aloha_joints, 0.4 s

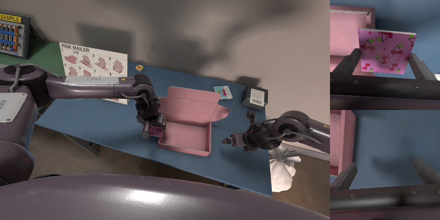R joints 63 73 -94 120 -53 -33 115, 397 -284 916, 28 -1 -96, 18 -98 7, 110. L joints 74 34 -100 103 -70 -24 151, 431 101 911, 14 -2 -99, 10 100 -1, 93. Torso joints 846. Base. Head 7 57. Camera 125 8 1543, 53 7 -84, 12 -99 0
[1.290, 0.588, -1.749, 1.801, -1.217, -0.424, 2.637, 0.84, 1.098, 1.282, -1.645, 2.101, -0.925, -0.573, 2.014, 1.00, 0.846, 0.000, 0.000, 0.000, 0.122, 1.000]

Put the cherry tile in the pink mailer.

[1.263, 0.252, -1.710, 1.602, -1.309, -0.445, 2.814, 0.80, 1.098, 1.283, -1.645, 2.103, -0.925, -0.573, 2.014, 1.00, 0.845, 0.000, 0.000, 0.000, 0.124, 1.000]
